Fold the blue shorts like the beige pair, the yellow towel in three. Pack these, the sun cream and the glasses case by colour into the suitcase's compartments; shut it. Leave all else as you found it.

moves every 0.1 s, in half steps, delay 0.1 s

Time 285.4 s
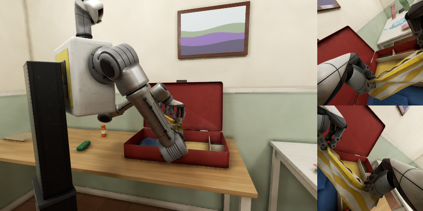C508 R532556495514599509583483553000t517540634i526552635m504549634r489551631e512562411 L516555541516599506407517466000t516465634i525449635m509448636r489448632e403552544

Rt505537482 Lt505461482 B516475454
Rt505536481 Lt505461482 B513481466
Rt505536482 Lt505461482 B508488479
R495498503499502498500t505536482 Lt505461482 B504495491
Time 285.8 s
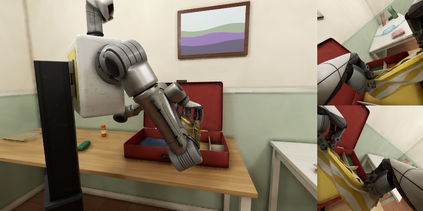C508 R551556477515599507589483542000t517540634i526552635m504549634r489551631e522562394 L541555524517599504404517478000t516465634i525450635m509448636r489448632e432552540

Rt505536482 Lt505461482
Rt505536482 Lt505461482
Rt505536482 Lt505461482
Rt505536482 Lt505461482
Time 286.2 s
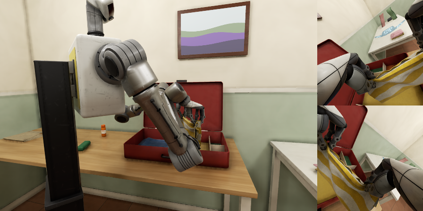C508 R552555476516598507590483541000t517540634i526552635m504549634r489551631e523562392 L542555523517598504404518478000t516465634i525450635m509448636r489448632e435552540

Rt505536482 Lt505461482
Rt505536482 Lt505461482
Rt505536482 Lt505461482
Rt505536482 Lt505461482
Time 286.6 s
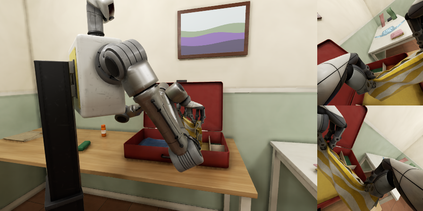C508 R552556476516598507590483541000t517540634i526552635m504549634r489551631e523562392 L542555523517598504404517478000t516465634i525450635m509448636r489448632e435552540

Rt505536482 Lt505461482
Rt505536482 Lt505461482
Rt505536482 Lt505461482
Rt505536482 Lt505461482
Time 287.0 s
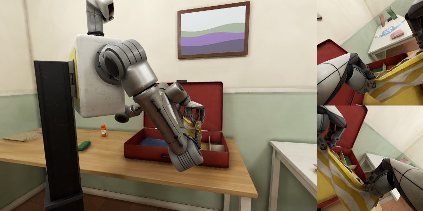C508 R552556476516598507590483541000t517540634i526552635m504549634r489551631e523562392 L542555523517598504404517478000t516465634i525450635m509448636r489448632e435552540

Rt505536482 Lt505461482
Rt505536482 Lt505461482
Rt505536482 Lt505461482
Rt505536482 Lt505461482
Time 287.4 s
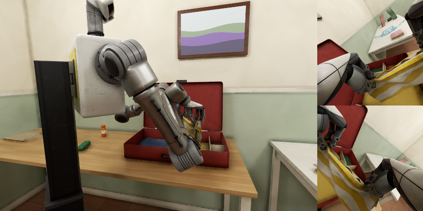C508 R552556476516598507590483541000t517540634i526552635m504549634r489551631e523562392 L542555523517598504404517478000t516465634i525450635m509448636r489448632e435552540

Rt505536482 L500498500t505461482
R500498504500504500500t505536482 L504498504500504500500t505461482
R500498509500506500500t505536482 L510498511500506500500t505461482
R500498513500508500500t505536482 L513498516500508500500t505461482
R501498515502508499500t505536482 L516498519500508500500t505461482
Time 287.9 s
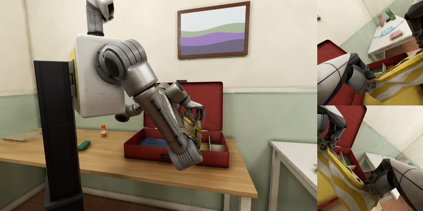C508 R553556477516599506591483538000t517540634i526552635m504549634r489551631e523562394 L543556525517599503403517481000t516465634i525450635m509448636r489448632e435551541

R502498517502508499500t505536482 L517496521500510500500t505461482
R503498519500510500500t505536482 L519498520500510500500t505461482
R504500521500512500500t505536482 L520498521501510497500t505461482
R504498522500512500500t505536482 L523498524501512497500t505461482
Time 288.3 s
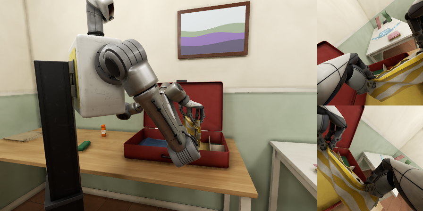C508 R553556481516599505593483532000t517540634i526552635m504549634r489551631e522562399 L548556529517599502402517488000t516465634i525450635m509448636r489448632e437548544

R505498524500512500500t505536482 L527498527500512500500t505461482
R505500524500512500500t505536482 L528498529500514500500t505461482
R506500526502514499500t505536482 L530500528500514500500t505461482
R507500528502514499500t505536482 L530500530499514498500t505461482
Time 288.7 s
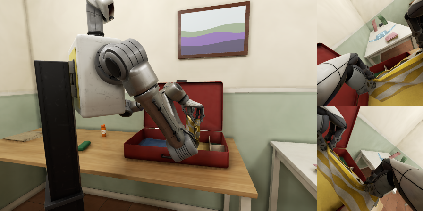C508 R555556486516599504595483525000t517540634i526552635m504549634r489551631e522560406 L553556534517599501402517496000t516465634i525450635m509448636r489448632e439543547

R508500530500514500500t505536482 L532498529499514498500t505461482
R509500531500514500500t505536482 L533500530502514499500t505461482
R510502533500516500500t505536482 L536502531502516499500t505461482
R513504534500516500500t505536482 L538506532500516500500t505461482
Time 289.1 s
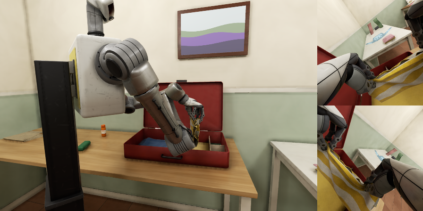C508 R557556493517599502597483515000t517540634i526552635m504549634r489551631e520558414 L560556541517599499402517506000t516465634i525449635m509448636r489448632e443538550

R513508536500516500500t505536482e502478539 L541506533500516500500t505461482
R515510535502516499500t505536482 L542506530500516500500t505461482
R517512530503514501500t505536482 L538508528500514500500t505461482
R517514525501510502500t505536482 L533512521501510502500t505461482
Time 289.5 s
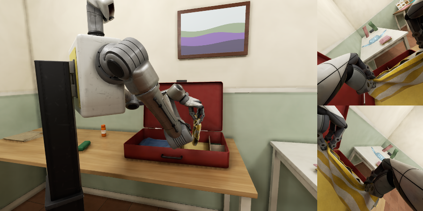C508 R560559502517599500599483502000t517540634i526552635m504549634r489551631e520554422 L569559549516599496403516519000t516465634i525449635m509448636r489448632e450531552

R513518518501506502500t505536482 L527518513503508501500t505461482
R512522510500504500500t505536482 L521524507t505461482
R512532505501504502500t505536482 L518532504500502500500t505461482
R511538504t505536482 L515538504501502502500t505461482
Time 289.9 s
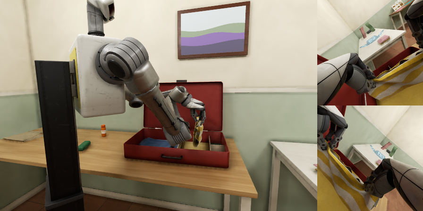C508 R563563505515599499599485497000t517540634i526552635m504549634r489551631e519552426 L575563552515599496404515523000t516465634i525449635m509448636r489448632e457527551

R512544501t505536482 L513542500t505461482
R513542498t505536482 L513540498t505461482
R513536496501500502500t505536482 L512536496t505461482
R513532494t505536482 L513532494503500501500t505461482
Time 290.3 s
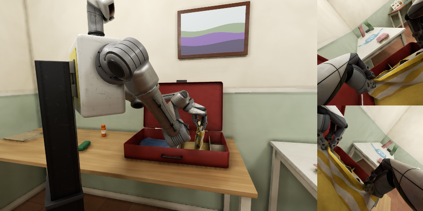C508 R566572506514599499599486497000t517540634i526552635m504549634r489551631e518553425 L578572553514599496404514524000t516465634i525449635m509448636r489448632e461528548

R513528494t505536482 L512528492t505461482
R513526494503500501500t505536482e510500493 L513524491501500502500t505461482
R513522494t505536482 L513520491t505461482
R513518491501500502500t505536482 L513518494t505461482
